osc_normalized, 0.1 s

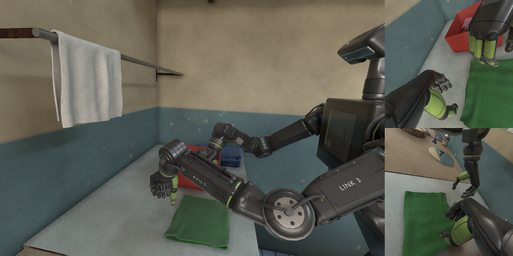R 512 10 123, -7 5 -100, 63 78 -1, 35, tips 15 22 124, 21 72 125, 4 72 125, -12 72 121, -27 75 109. L 623 132 112, -8 -3 -100, -67 74 3, 42, tips 15 -19 124, 21 -75 125, 4 -75 125, -12 -76 122, -28 -78 109. Base. Camera 415 694 487, 23 -95 -21, -97 -24 4

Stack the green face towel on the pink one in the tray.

[-0.044, 0.030, -0.012, 0.000, -0.016, 0.091, 0.26, 0.000, 0.000, 0.000, 0.000, 0.000, 0.000, 0.000, 0.000, 0.000, 0.000, 0.000, 0.000, 0.000, 0.000, 0.000, -0.009, -0.033, -0.010, 0.000, -0.018, -0.080, 0.13, 0.000, 0.000, 0.000, 0.000, 0.000, 0.000, 0.000, 0.000, 0.000, 0.000, 0.000, 0.000, 0.000, 0.000, 0.000, 0.000, 0.000, 0.000]
